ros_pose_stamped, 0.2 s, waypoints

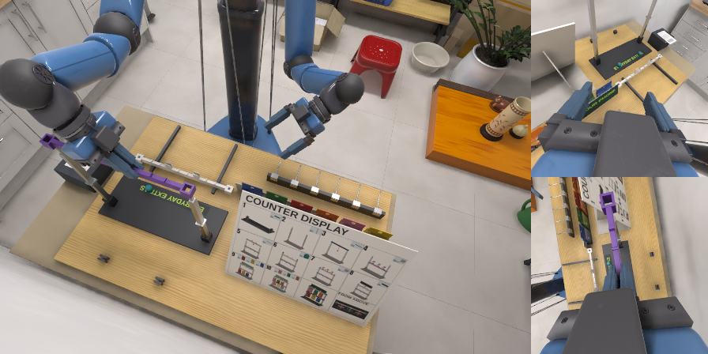R 727 -39 1217, 8 49 -87, 99 -16 0, 9. L 508 240 1111, 46 -69 -56, -83 -55 0, 94. Base. Camera 985 257 1763, -48 -4 -88, -18 98 5
right_pose: {position: {x: 0.7268, y: -0.0392, z: 1.2173}, orientation: {x: -0.736, y: -0.626, z: -0.199, w: 0.166}}
right_gripper: {position: 0.0090}
left_pose: {position: {x: 0.5080, y: 0.2395, z: 1.1106}, orientation: {x: 0.777, y: -0.417, z: 0.415, w: 0.224}}
left_gripper: {position: 0.0940}
base: {forward: 0.0000, left: 0.0000, turn_left: 0.000}

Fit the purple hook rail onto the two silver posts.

right_pose: {position: {x: 0.7261, y: -0.0390, z: 1.2132}, orientation: {x: -0.736, y: -0.625, z: -0.196, w: 0.169}}
right_gripper: {position: 0.0000}
left_pose: {position: {x: 0.5076, y: 0.2396, z: 1.1107}, orientation: {x: 0.777, y: -0.417, z: 0.416, w: 0.224}}
base: {forward: 0.0000, left: -0.0001, turn_left: 0.000}
